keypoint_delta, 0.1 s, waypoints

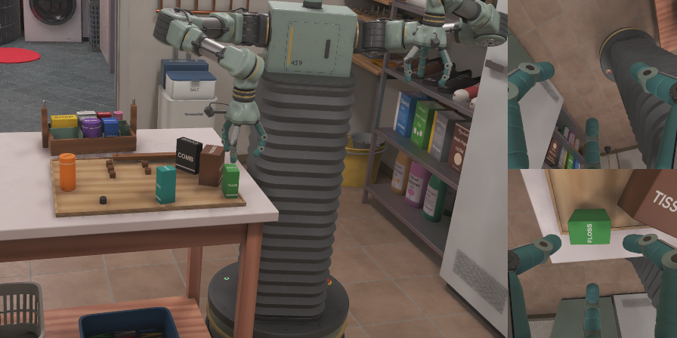R 13 637 1715, 0 100 1, 29 -1 96, 76, tips 0 -47 146, 40 23 146, -40 23 146. L 525 434 1909, 0 100 0, -91 0 -41, 92, tips 0 53 146, 47 -27 147, -46 -27 147. Base. Camera 1648, 3 37 93, 100 -8 0

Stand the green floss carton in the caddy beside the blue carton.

R501519498501499493502500502t500500500i500500500m499500500 L500500500503500502495500499t500499501i500500500m500500500 B501500500
